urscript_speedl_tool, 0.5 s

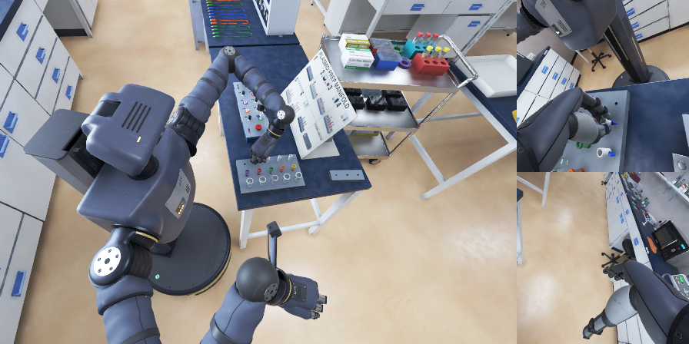R 144 629 38, 0 100 0, 98 0 -18, 96, tips 15 -12 123, 21 106 124, 4 106 125, -13 107 122, -28 104 102. L 71 808 542, 0 100 0, 70 0 72, 4, tips 15 -39 124, 23 -57 126, 6 -57 125, -10 -40 61, -21 -39 55. Base. Camera 1663, 8 86 51, 100 -9 0

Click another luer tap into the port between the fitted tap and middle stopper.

speedl(in_tool([0.000, 0.000, 0.000, 0.00, 0.00, 0.00]), a=5) # right
rq_move(0) # right
set_thumb([0.000, 0.000, 0.000]) # right
set_index([0.000, 0.000, 0.000]) # right
set_middle([0.000, 0.000, 0.000]) # right
set_ring([0.000, 0.000, 0.000]) # right
set_little([0.000, 0.000, 0.000]) # right
speedl(in_tool([0.089, 0.100, -0.125, 0.00, 0.00, -0.76]), a=5) # left
rq_move(255) # left
set_thumb([-0.001, -0.002, -0.001]) # left
set_index([0.000, 0.000, 0.000]) # left
set_middle([0.000, 0.000, 0.000]) # left
set_ring([-0.001, -0.002, -0.006]) # left
set_little([-0.002, -0.002, -0.005]) # left
set_base([0.000, 0.000, 0.000])
